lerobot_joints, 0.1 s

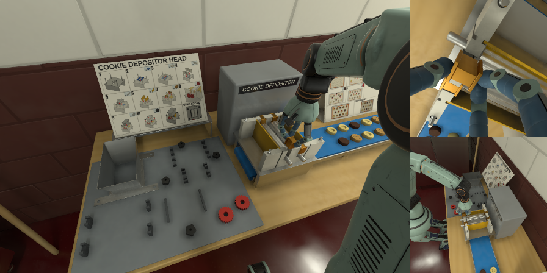R joints 29 6 99 5 66 -31, 380 -212 1019, -1 -2 -100, 100 0 -1, 18, tips 0 -38 147, 7 3 146, -5 3 147. Torso joints 184. Base. Camera 56 186 1437, 68 -21 -70, -29 -96 0
{"j1.pos": 29.5, "j2.pos": 6.3, "j3.pos": 98.8, "j4.pos": 4.6, "j5.pos": 65.7, "j6.pos": -31.0, "grip.pos": 13, "thumb_x.pos": 0.0, "thumb_y.pos": -37.6, "thumb_z.pos": 146.7, "index_x.pos": 6.5, "index_y.pos": 3.2, "index_z.pos": 146.1, "middle_x.pos": -5.0, "middle_y.pos": 3.1, "middle_z.pos": 146.5, "t1.pos": 184.5, "forward.pos": 0.0, "left.pos": 0.0, "turn_left.pos": 0.0}

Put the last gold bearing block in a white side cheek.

{"j1.pos": 29.4, "j2.pos": 6.3, "j3.pos": 98.7, "j4.pos": 4.5, "j5.pos": 65.7, "j6.pos": -30.8, "grip.pos": 2, "thumb_x.pos": 0.0, "thumb_y.pos": -28.1, "thumb_z.pos": 144.6, "index_x.pos": -3.9, "index_y.pos": -2.0, "index_z.pos": 139.4, "middle_x.pos": 5.9, "middle_y.pos": -3.4, "middle_z.pos": 139.3, "t1.pos": 184.5, "forward.pos": 0.0, "left.pos": -0.1, "turn_left.pos": 0.0}
